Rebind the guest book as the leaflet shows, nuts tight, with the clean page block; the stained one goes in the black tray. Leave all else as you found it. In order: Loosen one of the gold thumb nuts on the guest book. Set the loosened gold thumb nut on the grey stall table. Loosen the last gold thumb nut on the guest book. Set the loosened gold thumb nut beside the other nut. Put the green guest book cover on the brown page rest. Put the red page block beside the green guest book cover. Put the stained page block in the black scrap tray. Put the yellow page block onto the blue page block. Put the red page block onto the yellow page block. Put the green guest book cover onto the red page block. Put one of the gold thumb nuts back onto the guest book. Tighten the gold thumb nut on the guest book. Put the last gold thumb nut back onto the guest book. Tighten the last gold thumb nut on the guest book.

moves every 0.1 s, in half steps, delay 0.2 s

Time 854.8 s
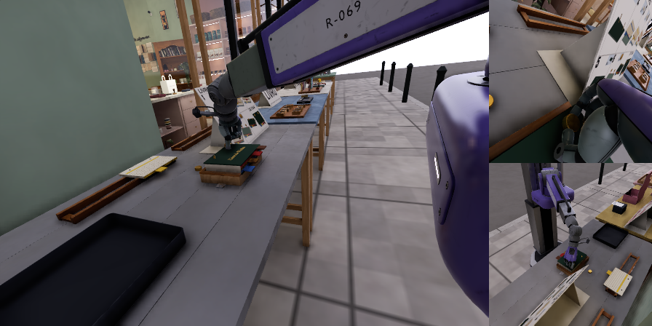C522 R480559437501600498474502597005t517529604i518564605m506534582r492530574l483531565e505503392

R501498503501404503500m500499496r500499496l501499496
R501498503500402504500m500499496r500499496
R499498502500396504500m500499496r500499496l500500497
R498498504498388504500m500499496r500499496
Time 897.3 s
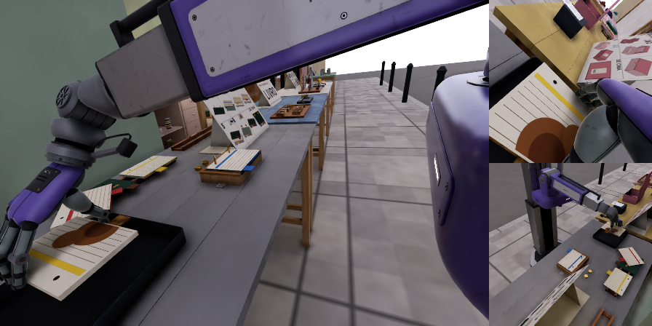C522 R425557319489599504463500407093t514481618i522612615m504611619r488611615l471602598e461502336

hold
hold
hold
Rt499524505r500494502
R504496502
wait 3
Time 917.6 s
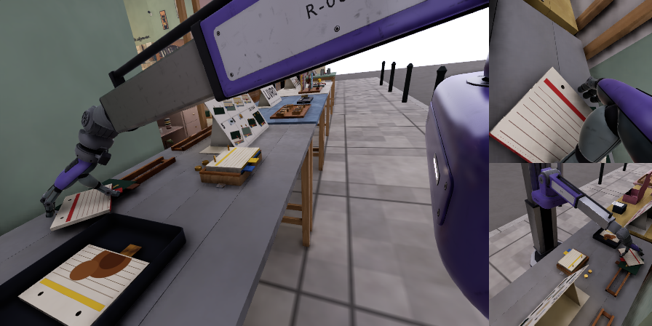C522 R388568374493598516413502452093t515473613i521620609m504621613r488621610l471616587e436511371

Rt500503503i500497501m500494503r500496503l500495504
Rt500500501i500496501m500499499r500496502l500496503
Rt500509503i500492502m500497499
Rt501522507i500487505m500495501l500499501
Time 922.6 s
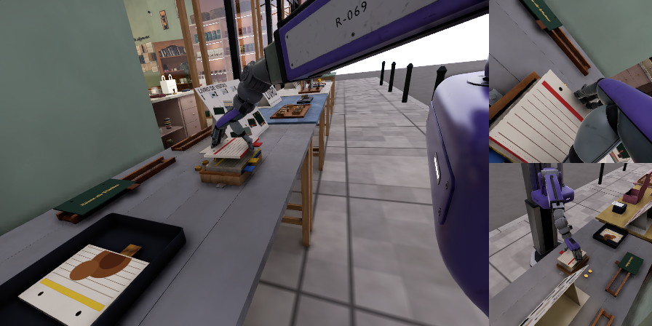C522 R485553419504599514406499535093t515481618i521611616m504611621r488610618l472600599e522498385

Rt498520504i500487505
Rt498523504i500485505m500488502
R502498501t498524504
Rt498523504
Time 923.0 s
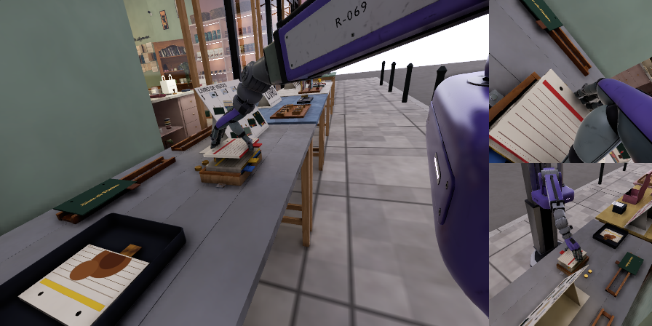C522 R485554419504599514406499535093t515481618i521611616m504611621r488610618l472600599e522498385

Rr501495502
R501502498503500499500t498528505i500483506m500486503
R501504498504500500500t498531505i500481506m500485503r501494502
R501506498
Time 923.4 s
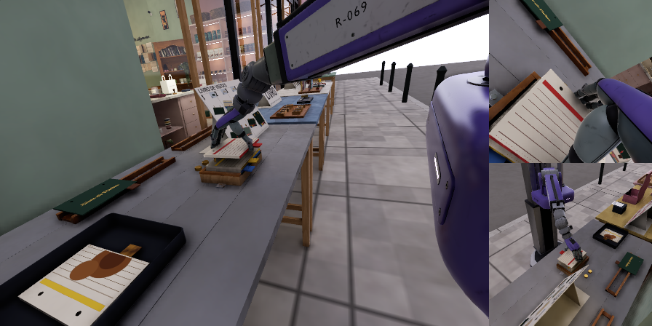C522 R485554419505599515406499535093t515481618i521611616m504611621r488610618l472600599e522498384

R500508500t498529505i499483506m500486503
R500508500t498527505i499484505m500487502r500495502
R502508501t498525505i500485505r500496502
R503508499t498523504i500486505m501488502
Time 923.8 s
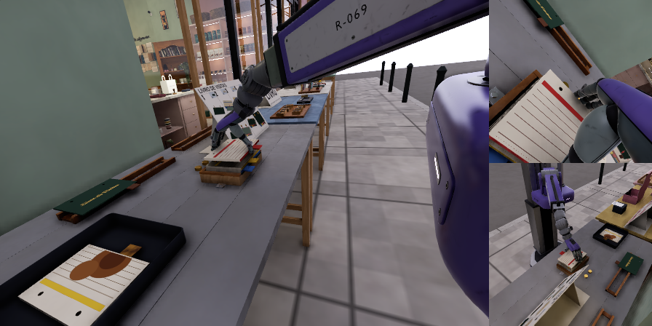C522 R484556419505599516406499535093t515481618i521611616m504611621r488610617l472600599e522500384

R503508499t498522504m501489502
R500508500
R500508500m500488502
R500508500
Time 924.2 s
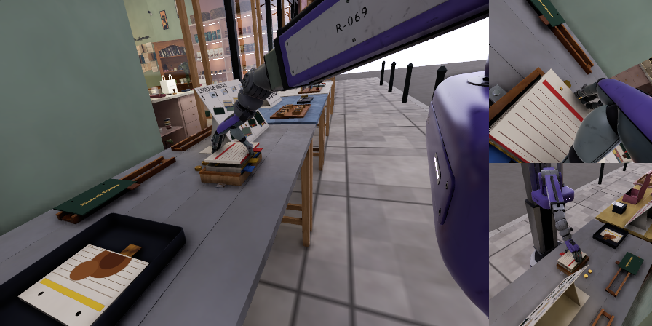C522 R485558419505599516406499535093t515481618i521612615m504611621r488610618l472600599e522502384

R500508500
R503508499
R503506499
R500498500t499531505i500482506m500485503r501495502
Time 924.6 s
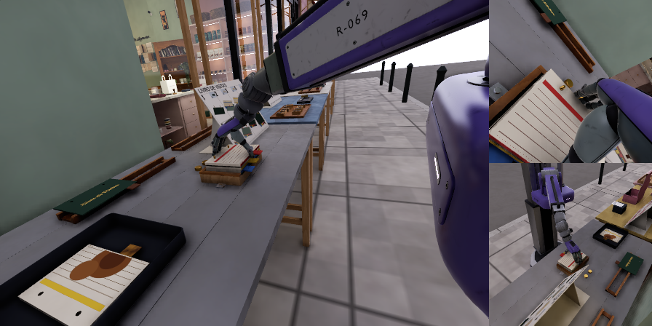C522 R485560419505599516406499535093t515481618i521612616m504611621r488610618l472600599e522503384

R500498500t499532505i500481506
hold
Rr500495502
hold
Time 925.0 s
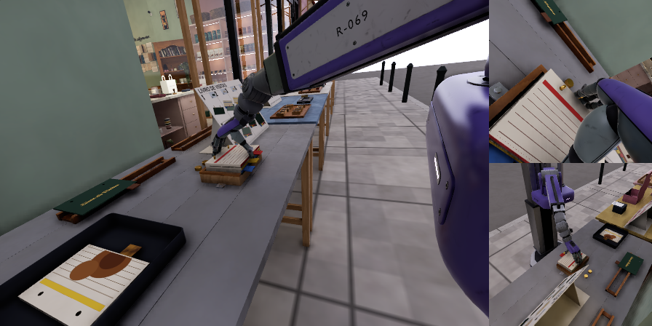C522 R485560419505599516406499535093t515481618i522611616m504611621r488610618l472600599e522503384

hold
Rt499531505i499484505m500487502
Rt499513504i500493503m500494502r500498501
Rt500499500i501500500m500501500r500501500
Ri501500500l500501499
Rt500499499i500500499m500500499r500501500
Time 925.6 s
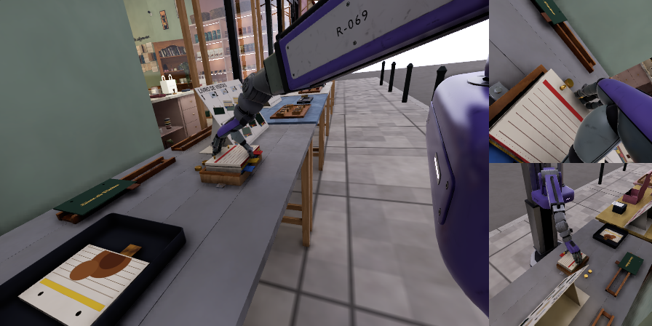C522 R485560419505599516406499535093t515481618i522612615m504612621r488611617l472600599e522503384

Rt497500499i500501499m500500499r500501499l500502499
Rt500499498i500502498m500501498r500502499l500503499
Rt499495496i500505496m500506495r500505497l500507495
Rt498492495i499506495m500509493r500510494l500510492
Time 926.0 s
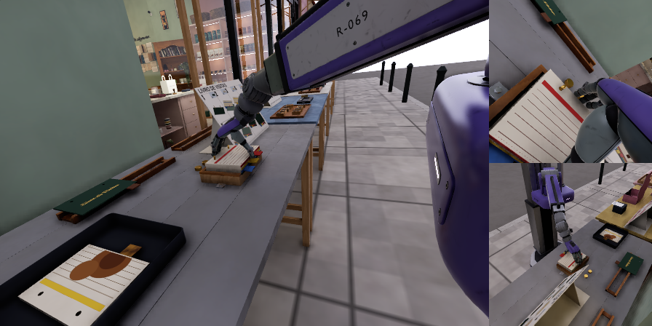C522 R485560419505599516406499535093t514479617i522614614m504613620r488612617l471602598e522503384

Rt499491493i499507494m500509492r500509493l499512490
Rt500491492i499507494m500508493r500510491
Rt502497496m500504496r500506494l499508492
Rt501500499i500502498r500504496
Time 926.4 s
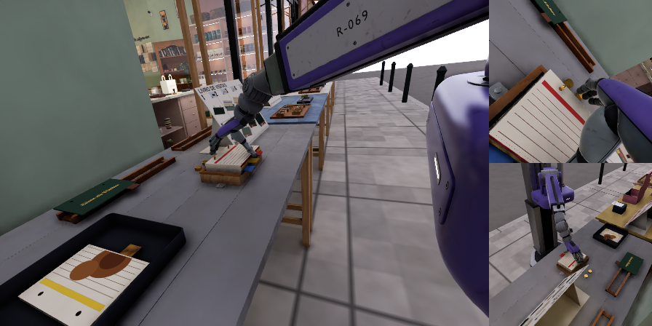C522 R485560419505599516406499535093t514469610i521621607m504623611r488622610l471614589e522503384

Rr500501499
hold
Rr500499500
R501496498
R500478500
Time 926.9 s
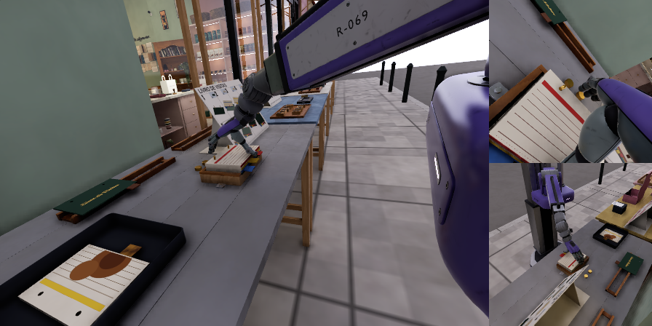C522 R485560419505599516406499535093t515469609i521623605m504625609r488626606l470619583e522503384

R496456498
R467454490
R426466479499502497500
R396482469
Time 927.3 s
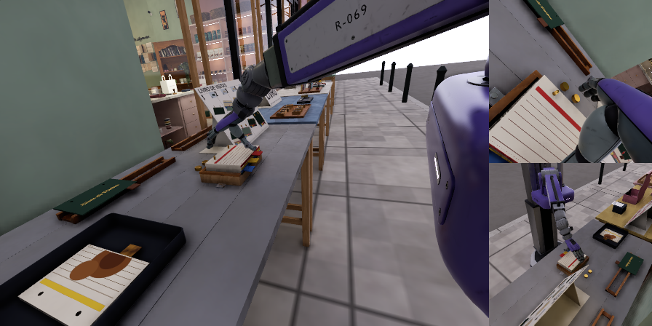C522 R482553418505599516406499535093t515469609i521623605m504625609r488625606l470619583e520498383

R385492464
R384498462499500502500
R384500462
R385500464497500501500
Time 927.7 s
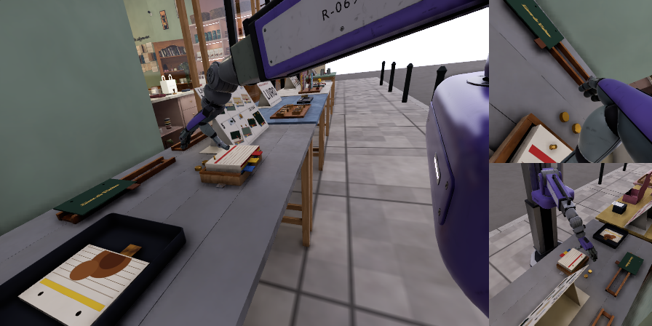C522 R458551411506599515407500536093t515469609i521623605m504625609r488625606l470619583e499496379

R385498464
R384498462
R385498463500500500500
R385498464
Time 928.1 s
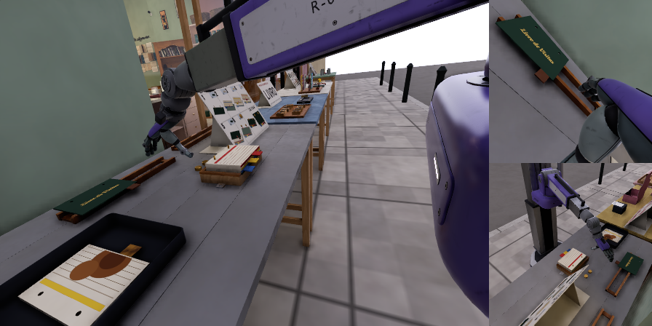C522 R433551403507599514407501536093t515469609i521623605m504625609r488625606l470619583e476496375

R386498465499500502500
R385498464497500501500
R383500464
R391512465
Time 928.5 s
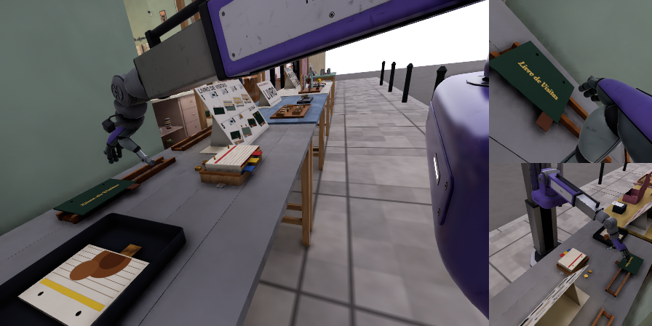C522 R407551396508599513407503537093t515469609i521623605m504625609r488625606l470619583e452496370

R403528468499500502500
R435542480
R471548492
R495536498
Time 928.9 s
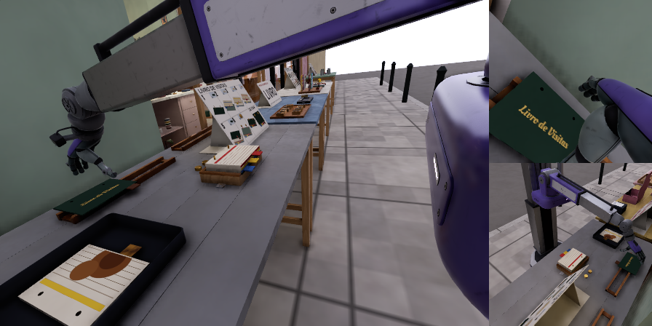C522 R386557389509599513407503537093t515469609i521623605m504625609r488625606l470619583e432502366

hold
hold
hold
hold
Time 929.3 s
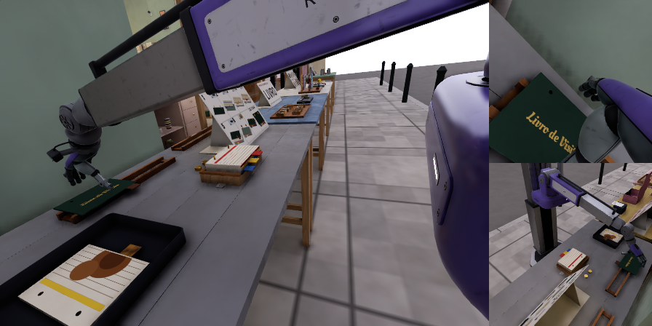C522 R385562389508599513407503537093t515469609i521623605m504625609r488625606l470619583e431506366

hold
hold
R505496502
hold
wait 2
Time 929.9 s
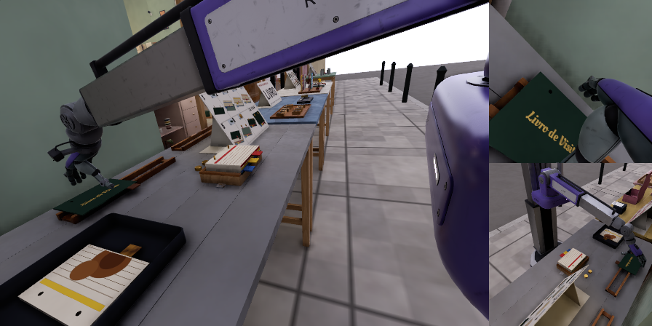C522 R386562389508599513407503537093t515469609i521623605m504625609r488625606l470619583e432506366

R502514501
R500530500
R500536500499498502500
R500532500
R502520501
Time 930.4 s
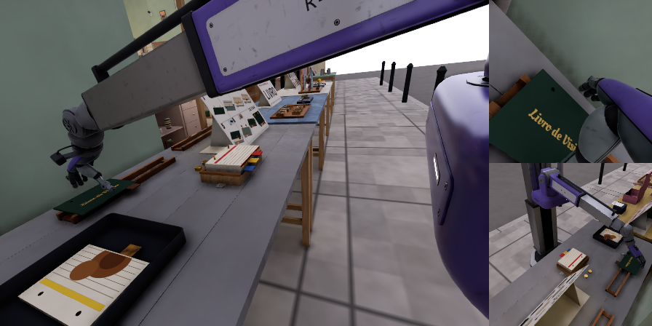C522 R385566389508599512407503536093t515469609i521623605m504625609r488625606l470619583e431511366

hold
hold
hold
Rt500502501i500498501m500498501r500498502l501498502
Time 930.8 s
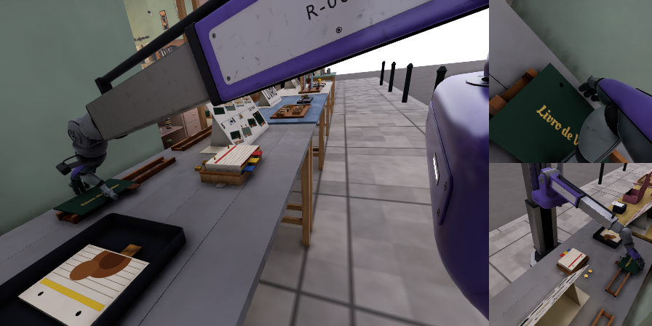C522 R385570389507599512407502536093t515469609i521623605m504625609r488625606l470619583e431513366

Rt501503505i500495504m500494504r500495504l501495505
Rt500509507i500492507m500491507r500491507l502493507
Rt500511507i500490508m500489508r500490507l501491508
Rt500508506i500489508m500489508r500489507l501491508
Rt501504503i500497501m500500499r500496503l500496503
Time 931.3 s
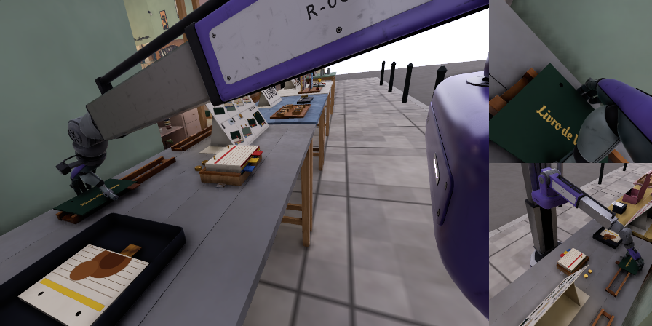C522 R385570389507599512407502536093t515474614i521617611m504617616r488617612l472612590e431513366

Rt501504502i500496501r500498501
Rt500505501i500497500r500498501
Rt499507503i500493503m500496502l500498501
Rt498507503i500492504r500496502l500497502
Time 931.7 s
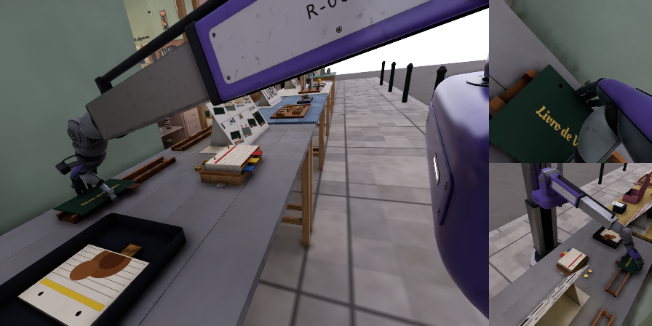C522 R385570389507599512407502536093t516476616i521616611m504617615r488615614l472608594e431513366

Rt498508503i500491505r500495502
Rt499509503i500491504
Rt499510504
Rt499511504i500490504m500496501
hold
Rt498513504i500489504m500495501r501496502
R502498501t498514505i500488505m500494502
R502496501
R502486501t498516505i500487505r500494502
R502474501t499517505i500486505m500494502
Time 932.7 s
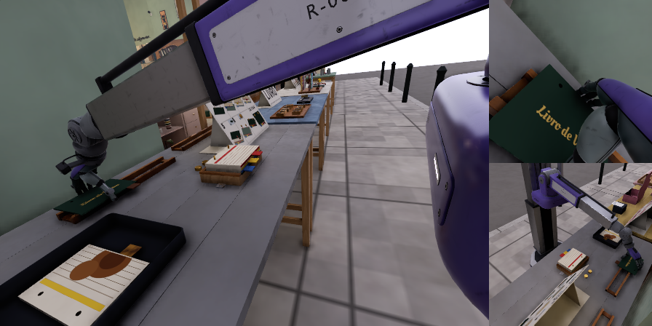C522 R385570389507599512407502536093t515478617i521615612m504615617r488615614l472605596e431513366

R502464501t499519506m500493502
R503462499t499520506i500486505r500496502
R503476499
Rt499522506i500485505m500492502r501496502
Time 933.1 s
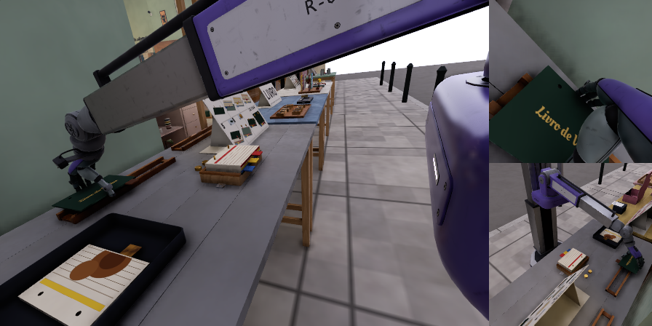C522 R385565390507599512407502536093t515478617i521615612m504615617r488614614l472605596e431508366

R502496501
Rt499524507i500483506m500491502r501494503
R504492500t499525507
R514474504
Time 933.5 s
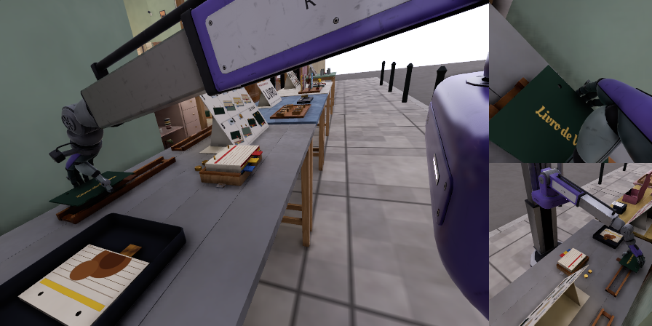C522 R385563389507599512407502536093t515478617i521615612m504615617r488615614l472605596e431507366

R529452508t499526507r500492503
R556434518
R580430527
R606454533
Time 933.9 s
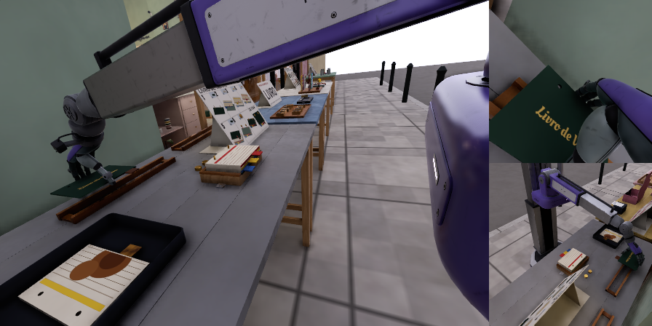C522 R391554391507599512407502536093t515478617i521615613m504615617r488614615l472605596e437499367

R619482537498500499500r500494502
R623496539
R625498540497500501500
R625498538
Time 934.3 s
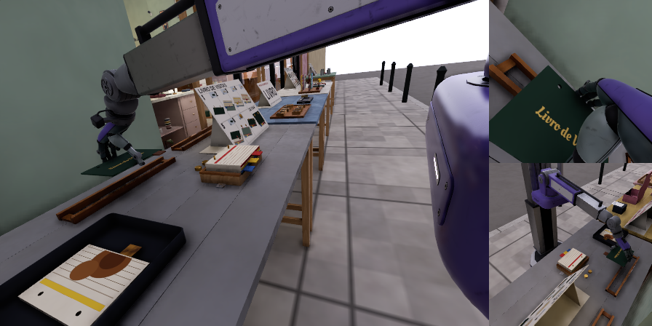C522 R415548399507599512407502536093t515478617i521615613m504615617r488614614l472605596e460494373

R625498538t499525507i499483506r501495502
R625498540
R625500540500500500500
R627500539
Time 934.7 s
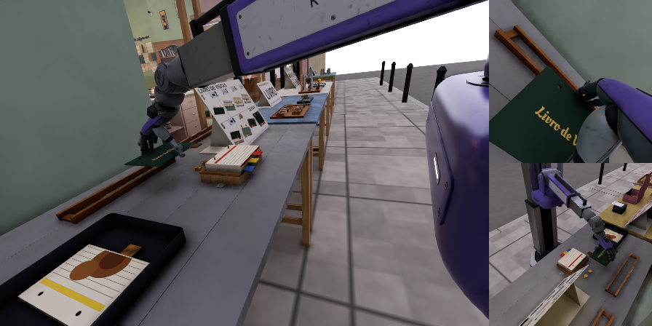C522 R441548407505599511407501535093t515478617i521615613m504615617r488614614l472605596e484494378

R623498539498502499500
R625498540
R621500538498500499500
R604510533
